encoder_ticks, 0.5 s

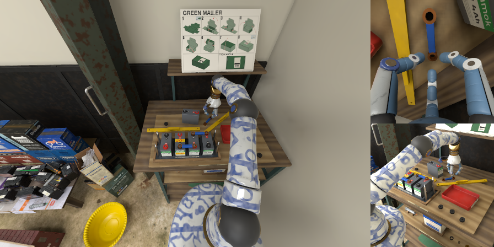R joints 17 61 28 51 -25 73 -10, 681 -58 906, 0 0 -100, 97 26 0, 31, tips 0 -23 146, 20 12 147, -20 11 146. Torso joints 526. Base. Camera 20 148 1549, 67 -2 -74, -4 -100 0
2239,2743,2367,2624,1759,2882,1940,31,0,-23,146,20,12,147,-20,11,146,526,0,0,2048

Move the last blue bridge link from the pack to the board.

2262,2469,2358,2976,1849,2803,2211,31,0,-24,146,20,12,147,-20,12,146,526,0,0,2048
